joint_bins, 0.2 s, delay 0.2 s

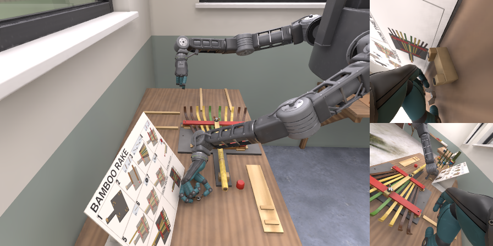R joints 68 20 -52 46 89 -84 -73, 666 -153 180, 0 0 -100, 0 100 0, 25, tips 16 19 106, 16 75 108, 6 43 74, -10 40 66. L joints 61 26 -98 52 24 -91 60, 588 418 -5, -42 70 -58, -86 -52 0, 29, tips 16 -17 107, 16 -77 108, 6 -44 74, -10 -40 66. Torso joints 398. Base. Camera 621 937 650, 3 -84 -54, -100 -4 0

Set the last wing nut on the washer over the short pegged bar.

128 128 128 128 128 128 128 66 128 128 128 128 128 128 128 128 128 128 128 128 125 157 137 161 136 159 152 77 128 128 128 128 128 128 128 128 128 128 128 128 128 128 128 128
